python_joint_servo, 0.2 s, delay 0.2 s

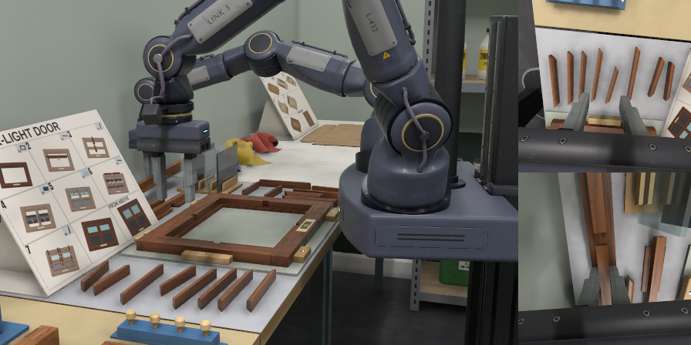R joints 18 69 19 39 -39 73 -82, 663 -332 63, 0 0 -100, -99 14 0, 13. L joints 11 24 5 101 -27 56 -93, 453 291 181, -1 0 -100, 98 -21 -1, 40. Torso joints 570. Base. Camera 200 1331 460, 11 -97 -22, -99 -11 -1
right.servo_j([0.312, 1.212, 0.327, 0.672, -0.681, 1.268, -1.426])
right.gripper.move(0.013)
left.servo_j([0.191, 0.424, 0.087, 1.761, -0.472, 0.976, -1.622])
left.gripper.move(0.040)
torso.move(0.570)
base.move(0.000, 0.000, 0.000)

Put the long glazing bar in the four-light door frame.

right.servo_j([0.273, 1.018, 0.346, 0.751, -0.650, 1.403, -1.407])
right.gripper.move(0.000)
